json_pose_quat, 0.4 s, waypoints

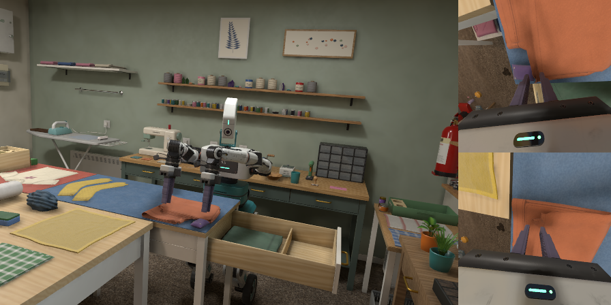R 674 -72 214, 22 0 -97, -97 0 -22, 29. L 674 133 211, 23 0 -97, -97 -1 -23, 28. Base. Camera 1969 670 724, -93 -32 -17, -34 94 8
{"right": {"position": [0.674, -0.072, 0.214], "rotation": [0.080, -0.704, 0.701, -0.080], "gripper": 0.029}, "left": {"position": [0.674, 0.133, 0.211], "rotation": [0.081, -0.705, 0.700, -0.080], "gripper": 0.028}, "base": [0.000, 0.000, 0.000]}

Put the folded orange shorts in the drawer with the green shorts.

{"right": {"position": [0.642, -0.081, 0.253], "rotation": [0.068, -0.705, 0.703, -0.068], "gripper": 0.061}, "left": {"position": [0.643, 0.121, 0.251], "rotation": [0.071, -0.706, 0.701, -0.070], "gripper": 0.061}}
